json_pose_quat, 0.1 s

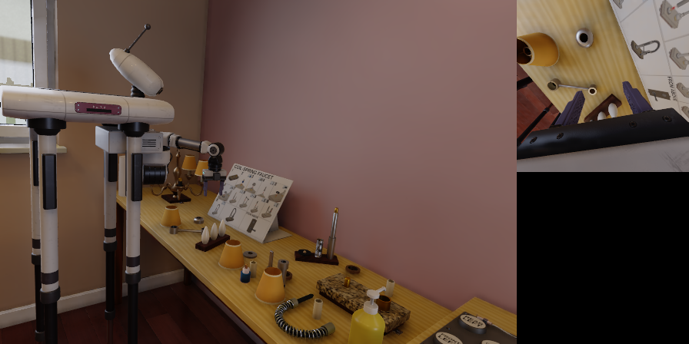R 580 68 191, 2 2 -100, 98 -21 1, 70. Base. Camera -281 -1355 637, 61 77 -19, 79 -61 9
{"arm": {"position": [0.580, 0.068, 0.191], "rotation": [0.004, -0.776, -0.630, -0.015], "gripper": 0.070}, "base": [0.000, 0.000, 0.000]}

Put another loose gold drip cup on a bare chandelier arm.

{"arm": {"position": [0.580, 0.009, 0.186], "rotation": [0.004, -0.779, -0.627, -0.010]}}
